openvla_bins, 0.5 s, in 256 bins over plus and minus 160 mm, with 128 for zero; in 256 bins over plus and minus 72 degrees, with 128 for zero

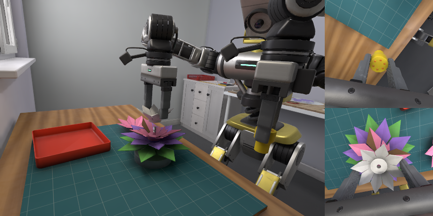R -19 5 499, -7 96 26, -52 -26 82, 80. L 183 43 321, -7 96 27, 66 -16 74, 32. Base. Camera 1057, 7 -96 -26

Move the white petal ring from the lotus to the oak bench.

89 113 177 128 128 128 181 128 128 128 128 128 128 3 128 128 128
